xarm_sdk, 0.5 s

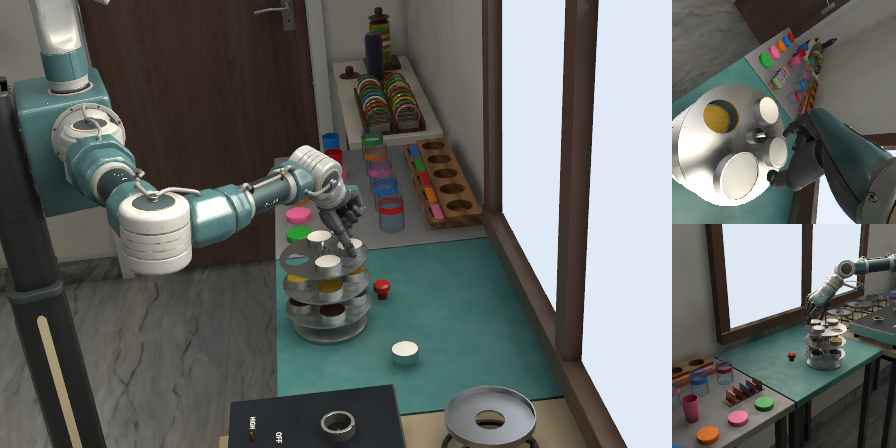R 468 -268 975, 33 -10 -94, 27 96 -1, 39, tips 15 10 124, 15 83 125, 7 43 74, -10 40 65, -22 39 59. Base. Camera 23 -1631 1745, 26 85 -46, 94 -34 -9
arm.set_servo_cartesian([468.5, -267.5, 974.9, -179.7, 20.0, 164.4])
arm.set_gripper_position(344)
arm.move_thumb(14.8, 9.6, 124.4)
arm.move_index(14.9, 83.4, 125.5)
arm.move_middle(6.6, 43.4, 74.4)
arm.move_ring(-9.7, 39.9, 65.4)
arm.move_little(-21.6, 39.2, 59.5)
base.move(0.0, 0.0, 0.0)

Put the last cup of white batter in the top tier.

arm.set_servo_cartesian([507.3, -320.2, 975.7, -179.7, 19.1, 165.4])
arm.set_gripper_position(356)
arm.move_thumb(14.8, 8.6, 124.4)
arm.move_index(14.9, 84.4, 125.5)
arm.move_middle(6.6, 43.4, 73.7)
arm.move_ring(-9.7, 39.9, 65.9)
arm.move_little(-21.6, 39.4, 59.5)
